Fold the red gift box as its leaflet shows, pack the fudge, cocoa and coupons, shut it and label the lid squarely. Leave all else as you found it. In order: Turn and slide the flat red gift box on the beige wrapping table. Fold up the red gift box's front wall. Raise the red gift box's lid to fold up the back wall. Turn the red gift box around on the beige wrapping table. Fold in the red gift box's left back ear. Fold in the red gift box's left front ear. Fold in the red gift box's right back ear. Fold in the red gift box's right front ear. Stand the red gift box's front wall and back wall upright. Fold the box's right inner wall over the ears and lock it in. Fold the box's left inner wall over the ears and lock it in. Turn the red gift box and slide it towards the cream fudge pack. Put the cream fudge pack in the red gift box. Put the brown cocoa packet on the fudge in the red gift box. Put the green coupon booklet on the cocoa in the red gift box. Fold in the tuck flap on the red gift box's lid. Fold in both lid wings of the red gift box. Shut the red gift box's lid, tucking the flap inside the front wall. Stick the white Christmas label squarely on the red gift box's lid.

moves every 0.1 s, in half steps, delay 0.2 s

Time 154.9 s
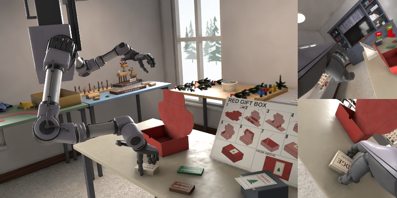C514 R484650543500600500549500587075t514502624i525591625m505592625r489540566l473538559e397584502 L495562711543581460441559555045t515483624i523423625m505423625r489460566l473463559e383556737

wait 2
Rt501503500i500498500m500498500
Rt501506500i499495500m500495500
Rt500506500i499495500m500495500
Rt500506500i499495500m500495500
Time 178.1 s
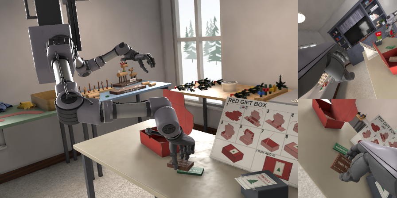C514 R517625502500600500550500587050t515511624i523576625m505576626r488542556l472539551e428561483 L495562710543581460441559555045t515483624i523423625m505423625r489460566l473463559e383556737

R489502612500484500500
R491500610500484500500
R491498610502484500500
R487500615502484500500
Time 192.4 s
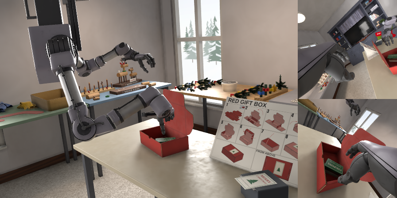C514 R507615581506593537511462592074t515502624i525591626m505591626r489540566l473538559e427592522 L495561711543581460441559555045t515483624i523423625m505423625r489460566l473463559e383556737

R500456500e500458500 L500456500e500458500
R500448500e502456498 L500448500e500454502
R500448500e502456498 L500448500e500454502
R500452500e502456500 L500452500e500456502
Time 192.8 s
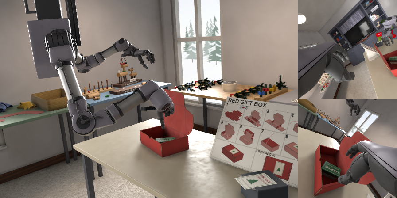C514 R507607581506593537511462592074t515502624i525591626m505591626r489540566l473538559e427586522 L495554711543581460441559555045t515483624i523423625m505423625r489460566l473463559e383550737

R500460500e500458500 L500458500e500458500
R500460500e500458500 L500460500e500458500
R500458500e500458500 L500458500e500458500
R500460500e500460500 L500460500e500460500
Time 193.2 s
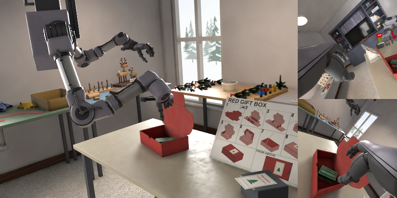C514 R507596581506593537511462592074t515502624i525591626m505591626r489540566l473538559e428575522 L495542711543581460441559555045t515483624i523423625m505423625r489460566l473463559e384538737

R500460500e500460500 L500460500e500460500
R500462500e500460502 L500462500e500462500
R500458500e500458500 L500458500e500458500
R500460500e500458500 L500458500e500458500
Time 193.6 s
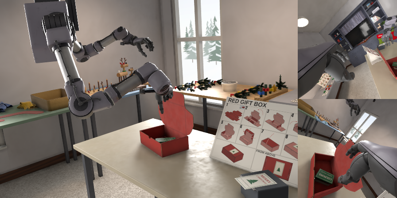C514 R507587581506593537511462592074t515502624i525591626m505591626r489540566l473538559e428566522 L495534711543581460441559555045t515483624i523423625m505423625r489460566l473463559e384529737

R500460500e500458500 L500460500e500460500
R500466500e498460502 L500466500e500462498
R500478500e497468505 L500478500e499472496
hold
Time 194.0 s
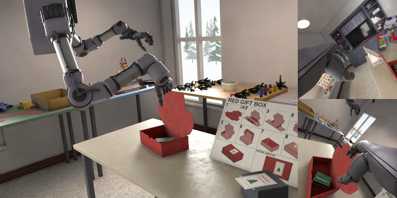C514 R507579581506593537511462592074t515502624i525591626m505591626r489540566l473538559e427557522 L495525711543581460441559555045t515483624i523423625m505423625r489460566l473463559e384521737

hold
hold
hold
hold
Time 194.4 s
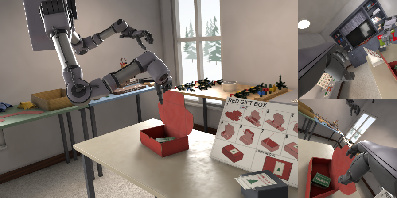C514 R507578581506593537511462592074t515502624i525591626m505591626r489540566l473538559e427556523 L495524711543581460441559555045t515483624i523423625m505423625r489460566l473463559e383519737

R500498500 B500499501
B502491508
B505478519
B508463531
B511452541
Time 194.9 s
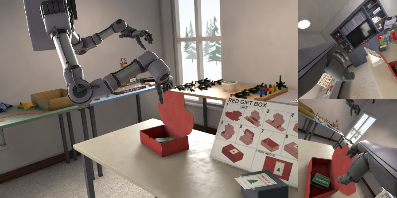C514 R509578581505593538509462592074t515502624i525591626m505591626r489540566l473538559e431556520 L494524710544581461439559554045t515483624i523423625m505423625r489460566l473463559e382519733

B513445547
B514442550
B513444548
B512449544
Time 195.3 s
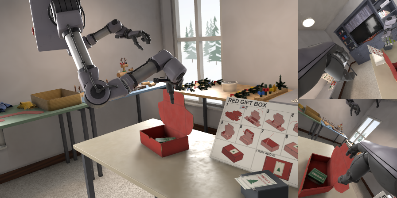C514 R522578577500593538497462593074t515502624i525591626m505591626r489540566l473538559e452556507 L490524703549581467433559545045t515483624i523423625m505423625r489460566l473463559e375519712

B510460535
B506474523
B503488510
hold
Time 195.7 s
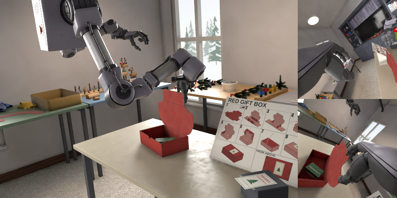C514 R533578575496593537487462592074t515502624i525591626m505591626r489540566l473538559e471556498 L487524697552581472429559538045t515483624i523423625m505423625r489460566l473463559e372519694

hold
hold
hold
hold
